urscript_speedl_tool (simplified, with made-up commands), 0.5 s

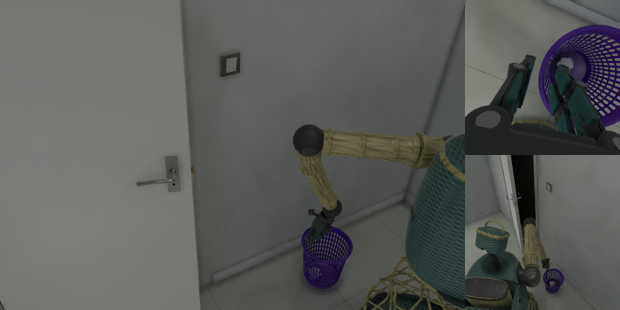R 400 1433 1388, -23 96 14, 82 11 57, 32. Camera 1829, 0 57 82, 100 0 0

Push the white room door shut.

speedl(in_tool([0.018, -0.229, -0.096, 0.22, 0.39, -0.07]), a=5)
rq_move(254)
